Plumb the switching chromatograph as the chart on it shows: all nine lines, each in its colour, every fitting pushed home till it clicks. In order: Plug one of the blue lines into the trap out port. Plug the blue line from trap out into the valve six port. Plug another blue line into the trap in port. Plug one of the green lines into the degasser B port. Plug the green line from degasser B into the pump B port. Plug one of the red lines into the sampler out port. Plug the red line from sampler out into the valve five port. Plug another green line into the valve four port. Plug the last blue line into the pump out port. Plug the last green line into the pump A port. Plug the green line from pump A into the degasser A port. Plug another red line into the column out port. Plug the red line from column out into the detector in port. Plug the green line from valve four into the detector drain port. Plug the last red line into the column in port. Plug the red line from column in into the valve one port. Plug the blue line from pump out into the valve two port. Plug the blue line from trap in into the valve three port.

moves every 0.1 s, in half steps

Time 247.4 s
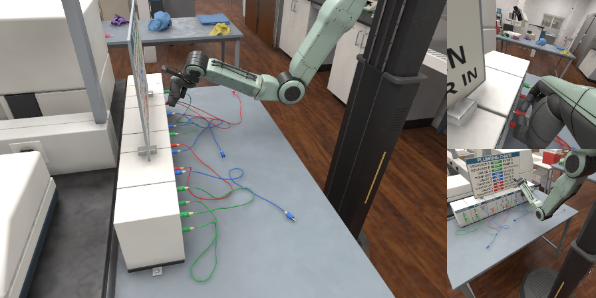C535 R440643529462592495485500599000t522543628i525567630m508554577r487551568e552616508

R477496492
R475498492
R477498492t504522488i505478486
hold
hold
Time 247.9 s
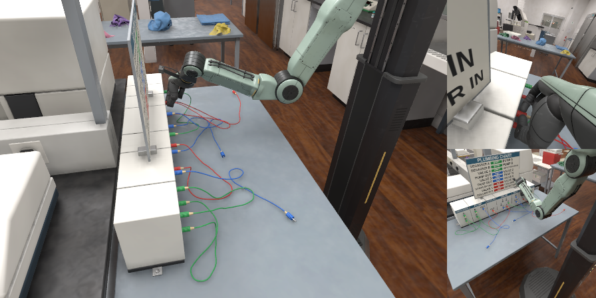C535 R438643528462592495485500599000t520544628i524568631m508554576r487551567e550615508

hold
Rt504516491i504482489
R487498494t501506497i501493497
Rt500499500i500499500
R489498494i500501500
Rt501499500
Rt501498500i500501499
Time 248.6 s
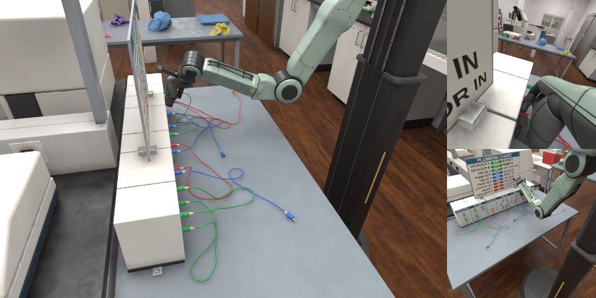C535 R437643528462592495485500599000t520543628i524570631m508554576r487551567e550615508

Rt501496500i500502500
Rt501495500i499506499m500499504r500499503
Rt501497501i499507500m500500507r500498507
Rt501499501m500500507r500497508
Rm500500507r500498508
